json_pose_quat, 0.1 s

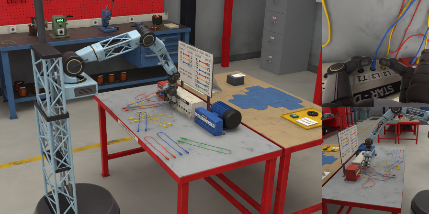R 852 171 49, 7 34 -94, -9 94 34, 17, tips 0 -21 159, 30 122 159, 0 19 159, -30 120 161. Camera -655 -2411 1222, 45 81 -38, 87 -49 0
{"arm": {"position": [0.852, 0.171, 0.049], "rotation": [0.042, -0.039, 0.983, 0.173], "gripper": 0.017, "thumb": [0.000, -0.021, 0.159], "index": [0.030, 0.122, 0.159], "middle": [0.000, 0.019, 0.159], "ring": [-0.030, 0.120, 0.161]}}

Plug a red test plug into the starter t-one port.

{"arm": {"position": [0.852, 0.172, 0.049], "gripper": 0.020, "thumb": [0.000, -0.023, 0.158], "index": [0.030, 0.124, 0.157], "middle": [0.000, 0.020, 0.160], "ring": [-0.030, 0.124, 0.157]}}
